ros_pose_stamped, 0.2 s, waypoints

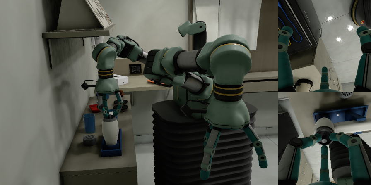R 472 105 177, 0 0 -100, -74 -67 0, 26, tips 0 -17 147, 18 11 146, -21 12 146. L 268 637 222, 0 0 -100, 0 -100 0, 142, tips 0 82 147, 71 -41 147, -71 -41 147. Base. Camera 579 1129 545, -22 -94 -27, -97 24 -4
right_pose: {position: {x: 0.4720, y: 0.1050, z: 0.1771}, orientation: {x: 0.914, y: -0.406, z: -0.001, w: 0.002}}
right_gripper: {position: 0.0255}
right_thumb: {thumb_x: 0.0000, thumb_y: -0.0170, thumb_z: 0.1466}
right_index: {index_x: 0.0184, index_y: 0.0107, index_z: 0.1464}
right_middle: {middle_x: -0.0208, middle_y: 0.0118, middle_z: 0.1462}
left_pose: {position: {x: 0.2681, y: 0.6369, z: 0.2216}, orientation: {x: 1.000, y: 0.000, z: -0.001, w: 0.001}}
left_gripper: {position: 0.1421}
left_thumb: {thumb_x: 0.0000, thumb_y: 0.0820, thumb_z: 0.1466}
left_index: {index_x: 0.0711, index_y: -0.0410, index_z: 0.1465}
left_middle: {middle_x: -0.0711, middle_y: -0.0410, middle_z: 0.1465}
base: {forward: 0.0000, left: 0.0000, turn_left: 0.000}

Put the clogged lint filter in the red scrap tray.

right_pose: {position: {x: 0.4720, y: 0.1050, z: 0.1772}, orientation: {x: 0.914, y: -0.406, z: -0.001, w: 0.002}}
right_gripper: {position: 0.0176}
right_thumb: {thumb_x: 0.0000, thumb_y: -0.0121, thumb_z: 0.1467}
right_index: {index_x: 0.0144, index_y: 0.0087, index_z: 0.1464}
right_middle: {middle_x: -0.0168, middle_y: 0.0098, middle_z: 0.1462}
left_pose: {position: {x: 0.2683, y: 0.6368, z: 0.2216}, orientation: {x: 1.000, y: 0.000, z: -0.001, w: 0.001}}
base: {forward: -0.0001, left: -0.0001, turn_left: 0.000}
